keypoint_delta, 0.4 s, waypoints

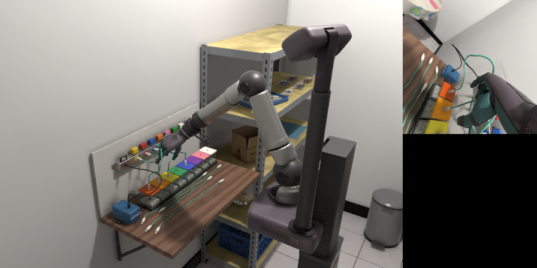R -156 768 1432, -38 90 22, -73 -14 -66, 52, tips 15 1 125, 15 92 126, 6 44 74, -11 40 65, -22 39 59. Base. Camera 1854, 0 41 91, 100 0 0

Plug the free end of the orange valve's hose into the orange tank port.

R503482496497499497504500503t501501500i500500500m500500500r500500500l500500501 B500500500
